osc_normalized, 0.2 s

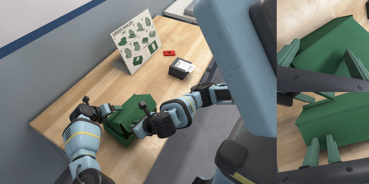R 434 58 152, 67 1 -74, 0 -100 -1, 16. L 583 52 101, 1 -71 -70, -53 -60 60, 90. Base. Camera 150 348 834, 44 -49 -75, -75 -66 0

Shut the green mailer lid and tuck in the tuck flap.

[0.062, 0.002, -0.090, 0.000, 0.000, 0.000, 0.71, -0.001, 0.000, -0.024, 0.000, 0.000, 0.000, -0.64, 0.000, 0.000, 0.000]
